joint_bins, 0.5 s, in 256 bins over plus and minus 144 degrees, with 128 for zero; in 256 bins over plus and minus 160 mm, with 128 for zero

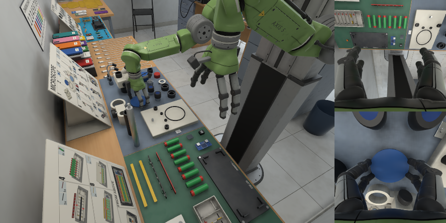R joints 10 0 33 48 150 98 35, 493 -273 17, 0 0 -100, -26 97 0, 78, tips 19 -48 147, 18 46 147, -18 45 147, -18 -47 146. L joints -15 -51 95 74 106 164 -149, 369 120 298, 0 0 -100, 0 -100 0, 126, tips 18 74 147, 18 -74 147, -18 -74 147, -18 74 147. Torso joints 835. Base. Camera 649 419 614, -30 -65 -70, -91 42 0

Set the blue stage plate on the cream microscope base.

126 119 137 136 123 138 123 127 128 128 128 128 128 128 128 128 128 128 128 128 128 128 128 128 128 128 128 255 128 128 128 128 128 128 128 128 128 128 128 128 128 128 128 128
